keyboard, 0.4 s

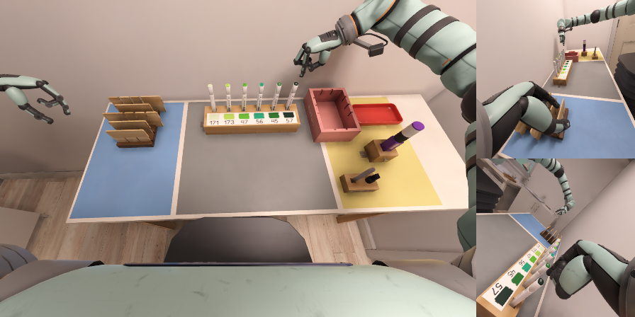R 179 354 438, -26 96 -9, -96 -26 -3, 0, tips 17 37 68, 15 36 103, 5 36 63. L -437 346 284, 36 82 -44, -76 0 -64, 15, tips 13 -20 104, 13 -59 105, 6 -36 62. Base. Head 0 57. Camera 552, 0 90 43, 100 0 0

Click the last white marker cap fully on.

R> d3 r34 s65 index 0 2 0
